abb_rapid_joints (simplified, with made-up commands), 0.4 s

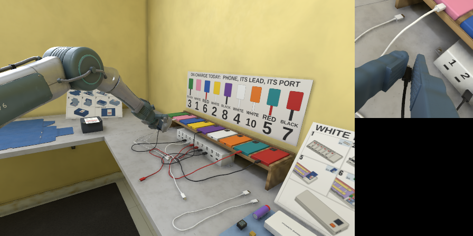R joints -60 64 60 -69 5 -114, 510 781 85, 47 65 -59, 84 -53 9, 10. Torso joints 143. Base. Camera 386 -169 426, 21 94 -28, 98 -21 4
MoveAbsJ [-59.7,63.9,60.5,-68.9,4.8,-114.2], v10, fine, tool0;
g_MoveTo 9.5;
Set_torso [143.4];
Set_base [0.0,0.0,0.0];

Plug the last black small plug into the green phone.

MoveAbsJ [-64.6,63.2,60.4,-81.9,23.3,-92.4], v150, fine, tool0;
g_MoveTo 7.4;
